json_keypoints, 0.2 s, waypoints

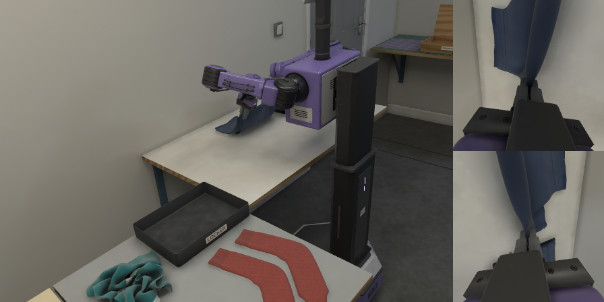R 472 -155 116, 37 -2 -93, 93 -1 37, 7. L 475 51 116, 38 -2 -93, -93 1 -38, 10. Base. Camera -802 1428 900, 64 -62 -46, -73 -68 -10
{"right": {"points": [427.9, -153.4, 227.1, 459.7, -155.2, 110.6, 485.2, -155.3, 120.8]}, "left": {"points": [429.9, 52.4, 227.0, 461.6, 50.7, 110.3, 489.2, 50.4, 121.6]}, "base": [0.0, 0.0, 0.000]}

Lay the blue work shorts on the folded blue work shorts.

{"right": {"points": [421.7, -153.0, 216.9, 455.2, -154.7, 101.1, 477.4, -154.9, 110.0]}, "left": {"points": [423.6, 53.0, 217.3, 459.6, 51.0, 102.4, 478.9, 50.9, 110.3]}}
